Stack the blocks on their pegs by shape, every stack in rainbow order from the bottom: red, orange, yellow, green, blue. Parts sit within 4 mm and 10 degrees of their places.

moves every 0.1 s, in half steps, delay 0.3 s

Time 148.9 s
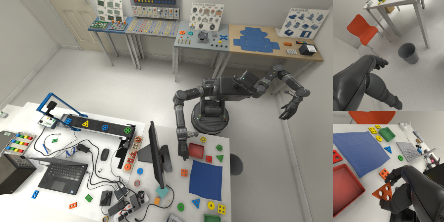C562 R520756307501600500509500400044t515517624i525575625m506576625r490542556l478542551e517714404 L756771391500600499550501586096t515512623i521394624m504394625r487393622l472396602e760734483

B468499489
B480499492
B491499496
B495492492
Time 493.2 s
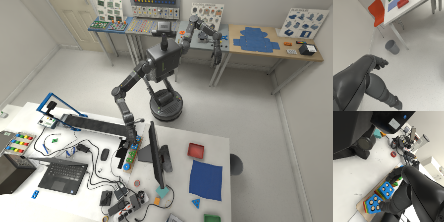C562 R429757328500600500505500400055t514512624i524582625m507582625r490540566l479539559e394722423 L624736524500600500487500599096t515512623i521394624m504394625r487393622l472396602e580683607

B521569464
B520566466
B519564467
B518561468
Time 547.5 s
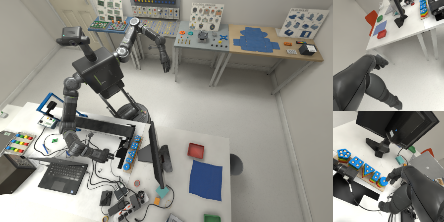C562 R383737287500600500597500475056t515511625i524582626m506582626r490541566l479539559e304717336 L485714482500600499470501595096t515512623i521394624m504394625r487393622l472396602e424660558

done
